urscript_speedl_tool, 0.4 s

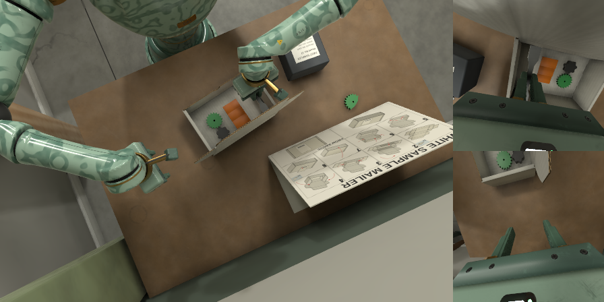R -170 870 44, 15 98 10, 56 0 -83, 59. L 89 941 249, 9 99 -13, -84 1 -55, 9. Base. Camera 1051, 1 100 9, 100 -1 0

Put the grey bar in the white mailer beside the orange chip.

speedl(in_tool([0.000, 0.000, 0.000, 0.00, 0.00, 0.00]), a=5) # right
rq_move(118) # right
speedl(in_tool([0.003, 0.015, 0.001, 0.00, 0.00, -0.01]), a=5) # left
rq_move(255) # left
set_base([0.000, 0.000, 0.000])
